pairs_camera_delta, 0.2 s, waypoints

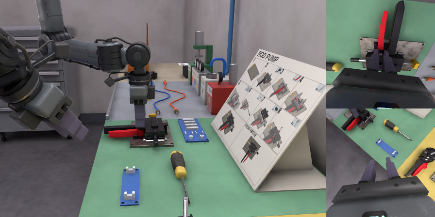R -171 42 583, 37 57 73, 82 17 -55, 32. L -70 42 955, 1 95 30, 2 -30 95, 15. Base. Camera 388, 0 -95 -31

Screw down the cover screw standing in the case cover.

R: position x=+1 y=+0 z=+0 | L: position x=+1 y=+0 z=+0 rotation rx=+0.1 ry=-24.4 rz=-7.7 | base forward=+0 left=+0 turn_left=+0.0
